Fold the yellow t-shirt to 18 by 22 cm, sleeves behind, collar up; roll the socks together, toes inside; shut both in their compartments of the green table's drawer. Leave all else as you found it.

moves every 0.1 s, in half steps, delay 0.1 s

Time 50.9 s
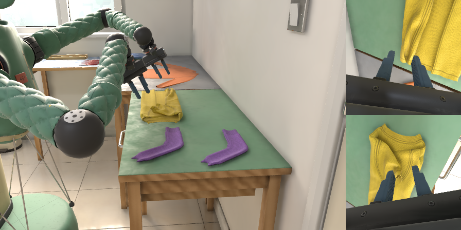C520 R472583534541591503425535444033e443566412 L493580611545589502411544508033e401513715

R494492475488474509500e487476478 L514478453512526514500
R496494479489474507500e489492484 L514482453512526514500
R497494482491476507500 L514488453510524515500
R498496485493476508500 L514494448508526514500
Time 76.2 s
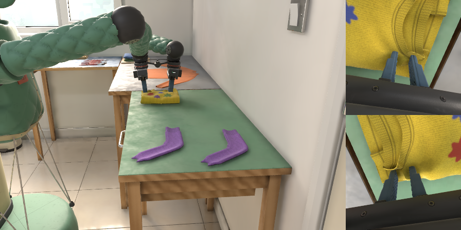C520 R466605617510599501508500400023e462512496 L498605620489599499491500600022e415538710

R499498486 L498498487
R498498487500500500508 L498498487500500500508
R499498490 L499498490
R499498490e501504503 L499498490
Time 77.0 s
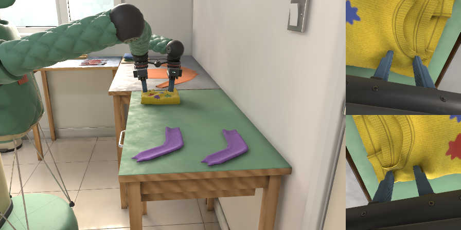C520 R467603614511599501508500400038e462509493 L498603616490599499488500599038e417537708

R499460497 L498460496502488501500e508488491
R499460497499500497504 L499460497502488501504e504482493
R498466496499500497500 L499466497501490498500
R497472498 L499472497500492500500
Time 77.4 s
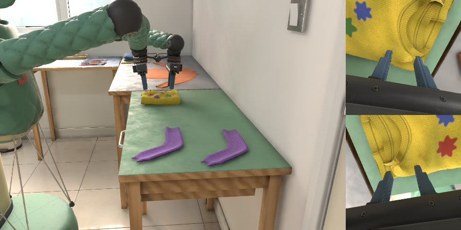C520 R467596614513599501508500400042e460506492 L498596616489599499481499598042e417534707

R498482499501500498500 L498482496500494500500
R498492499
hold
hold
R498492499 L498492499
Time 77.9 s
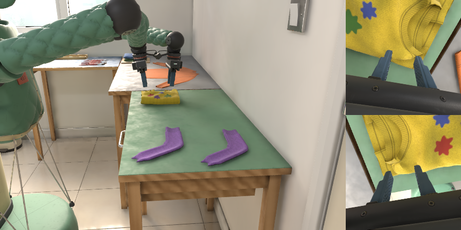C520 R467594614514599501508500400042e460504491 L498593616490599499478499598042e416532707

R498482499e503494506 L498482499e509492493
R498466499e503476506 L498466499e509474493
R497450498e504464505 L497450498e509462493
R498442496e502462504 L497440498e509458493
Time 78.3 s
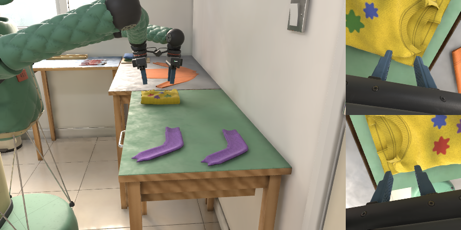C520 R467589614514599501509500400042e459500491 L498589616490599499478499598042e416529707

R499444497e502466504 L498444499e509462493
R499450497e504470505 L499450497e509466493
R498456499e506472506 L499456497e509466493
R498456499e506470506 L498456499e509464493
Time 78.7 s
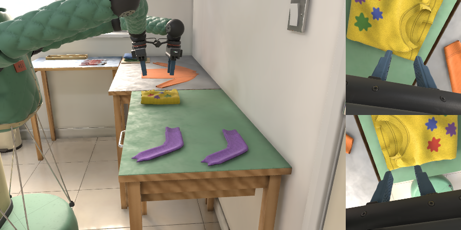C520 R467578613514599501509500400042e459491491 L498578616490599499478499598042e416519707

R498454499e505468508 L497454498e509462493
R497456498e506470506 L497454498e509464493
R497466498e507474509 L498464496e510468492
R499480497 L498480499
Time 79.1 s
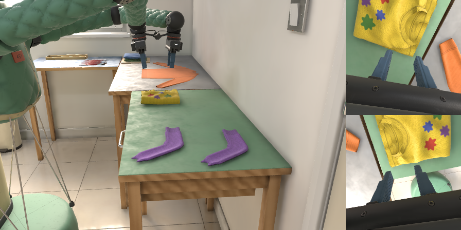C520 R467570614514599501509500400042e459481491 L498570616490599499478499598042e416510708

hold
hold
R498496499
L498494496
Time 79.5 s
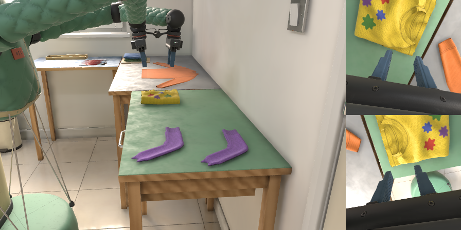C520 R467569614514599501508500400042e459479491 L498569616490599499478499598042e416507708

hold
B500494500
B500482500
B500467500
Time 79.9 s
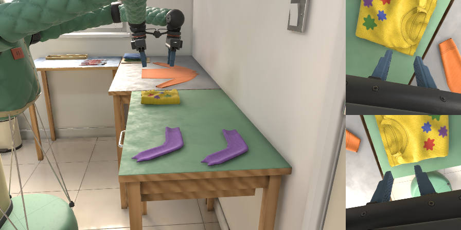C520 R467569613514599501508500400042e459479490 L498569615490599498478499598042e416507707

R498494487 B500454501
B501444502
B502438502
B501439500
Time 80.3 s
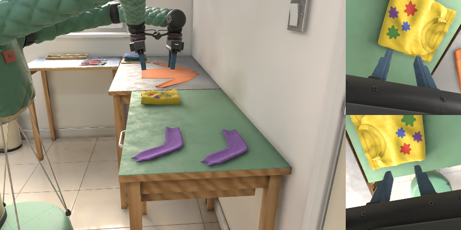C520 R468568592514599502509500400042e460479471 L499568594490599499478499598042e418507689

B500444499
L499500506500500500500 B499454498
B499467498
B499483499
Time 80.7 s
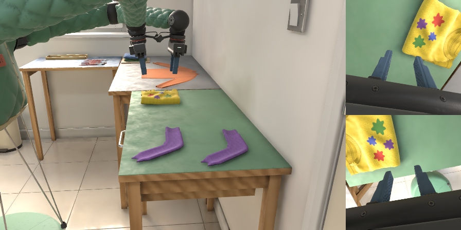C520 R470569571514599501509500400042e463479451 L502569573490599499478498598042e419507667

hold
hold
L499498502
hold
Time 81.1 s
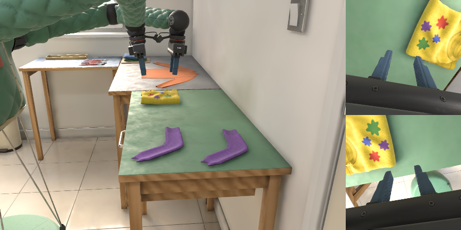C520 R470569569514599501509500400042e463479447 L502569572490599499478499598042e419507663

hold
hold
hold
hold
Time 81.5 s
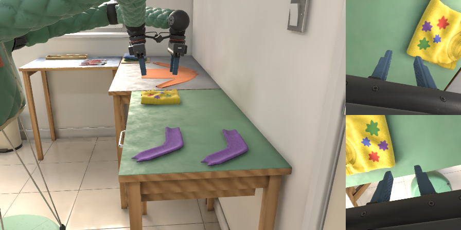C520 R470568568514599501508500400042e463479446 L502568571490599499478499598042e420507662

R504498481500498500500 L502498492500496500500
R510500459500496500500 L507500481501490498497
R515500439500496500500 L513500470503486499500
R515502432499494502497e502512445 L515502467503482499500
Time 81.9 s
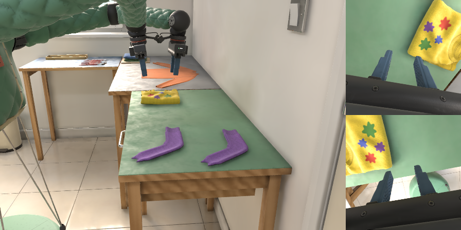C520 R472569564514599501510500401042e463479442 L503569569490600499474498596042e421507661

R518502427499494502500 L515502467503480499500
R518502422499492502500 L518504466501478498500
R522504415497492501500 L520502463502478497500
R524506409497492501500e493518421 L522504459502476497500e535502460
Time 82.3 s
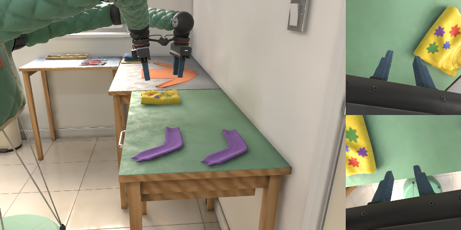C520 R476570546513599501516499401039e462481424 L507570562491600499458497591039e427507655

R527504404499490502500e490518419 L524504456504474498500e538500455
R526504406499490502500e487520420 L524504456503474499497e538504455
R528506405499490502497e486524422 L524504452501474498500e539508453
R529506408497490501500e485526424 L526506453501474498500e538508451
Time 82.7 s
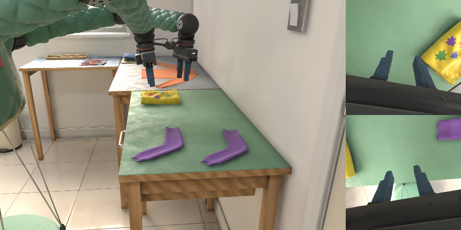C520 R481572529512599501522499402039e459482410 L512572554492600499444496583039e431506649

R530504413499490502500e483524427 L526506453503474499500
R529508415499490502500 L527506451503476499500
R533508417499490502500 L528506449501476498500
R539508418497490501500 L530508446499474497500
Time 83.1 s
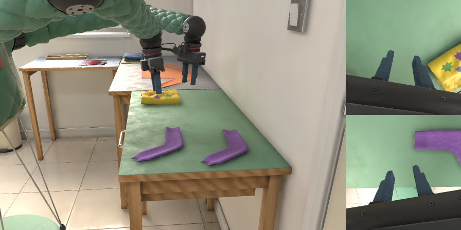C520 R488574511510599502529498404036e454485393 L518574544492600499430495571036e438506640

R547508416499488502500e482528445 L535508437499472497500
R553510415499488502500e480526447 L540508433499470497497
R558510414499486502500e481530449 L543510428499468497500
R560512415499486502497e484534456 L544514426498468496500
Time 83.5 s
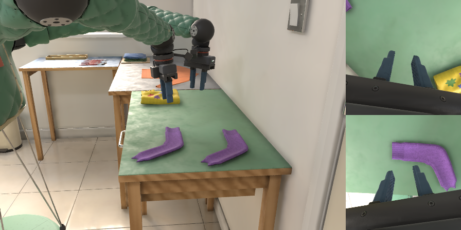C520 R500576492509600502539498408036e448491377 L527576529494600497415496552033e447508625

R563512417499486502500e486534461 L547514425498468496500
R564514419500486500500e489534468 L546512427499468495500e538518413
R563512426500486500500e492532474 L543512428498470496500e533518413
R561512429500486500500e497530482 L542512429496470495500e531522412
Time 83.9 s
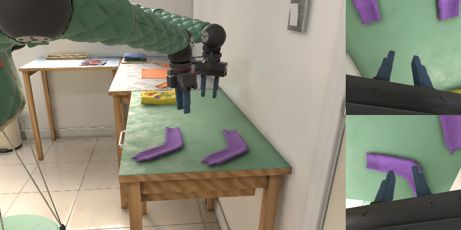C520 R514580474507600503548499412033e443496368 L537580513497600495405499532033e454509610

R555514439499488502500e501530491 L538514439498472496500e529528420
R551514444500488500500e505528496 L536514443498474496500e525528419
R544512454500490500500 L530514450498478496500e523530425
R537512461500492500500 L524514456498482499500e517528431
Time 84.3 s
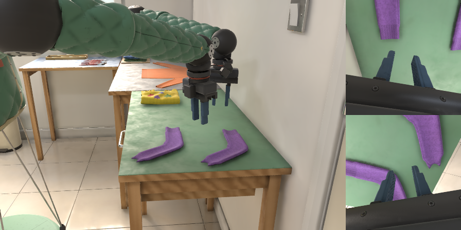C520 R524583463506600504555500416033e442500365 L544583502499600493401501515033e457512599

R529514471500494500500 L519514465498484499500
R524516475500494500500 L517514471500486500500
R519516479 L513516475500488500500
R519516483499496497500 L512518477500488500500
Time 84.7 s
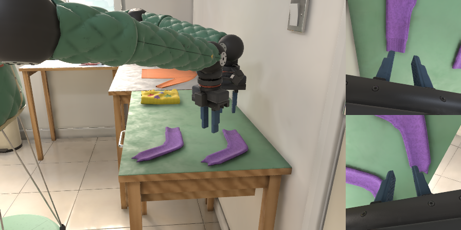C520 R531587456505600504559501419033e442503364 L549587493500600493400500503033e460515588

R518518485499496497500 L511518478498488499500
R515518486498496499500 L511518481498490499500
R514514488500496500500 L508516482500492500500
R512512491 L506514482500492500500
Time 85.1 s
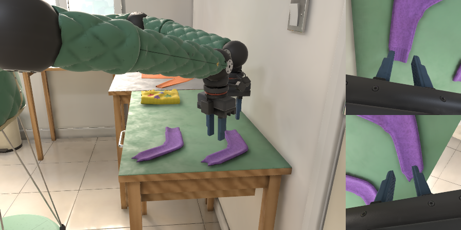C520 R534592453505600504561500421033e443506364 L552592489500600493400500496033e461519582

R511512490500498500500 L505512487500492500500
R506510494 L505508491500494500500
R501504498 L500502496
hold
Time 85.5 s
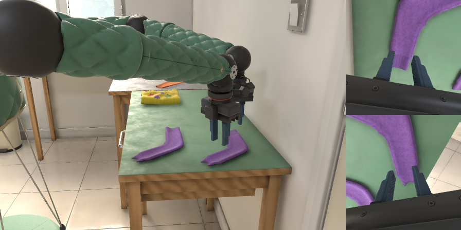C520 R536594451505600504562500422033e443508364 L553594486500600493400500492033e462520578

hold
hold
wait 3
L498498503
hold
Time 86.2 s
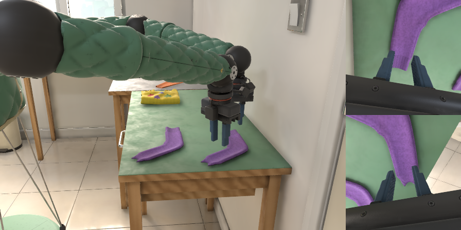C520 R536594451505600504562500422033e443508364 L553594486500600493400500492033e462520578

hold
hold
R499502502 L496502502e503514476
R500508500 L496508502e503518476
R498514499e512512514 L497512501e502522473
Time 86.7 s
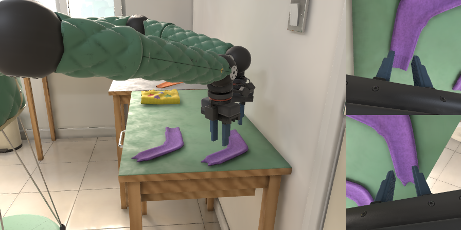C520 R536595451505600504562500422033e443508364 L553595487500600493400500492033e462520578

R498516499 L497518501
R499518502 L497520501
R497522501 L498520503
R498520499 L498520503
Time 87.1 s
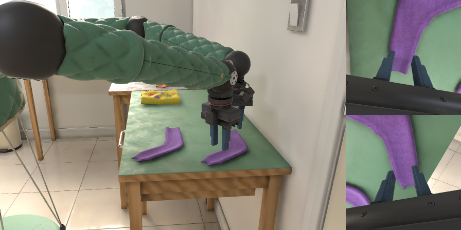C520 R537599451505600504562500422033e444509365 L553599486500600493400500492033e462522578

R498518499 L496518502
R497516501 L497516501
R499514502 L497514501
R499512502 L497512501
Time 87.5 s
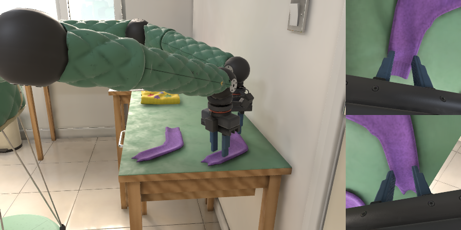C520 R537603451505600504562500422033e444511365 L553603487500600493400500492033e462525578

R499510502 L496512502
R497508501 L499510502
R497506501 L499506502
L497502501
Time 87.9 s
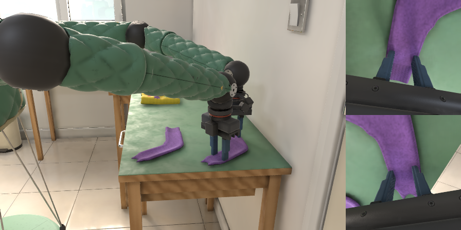C520 R537607450505600504562500422033e445513365 L553607487500600493400500492033e462527577

hold
hold
R496500502500500500493 L497500501500500500493
hold
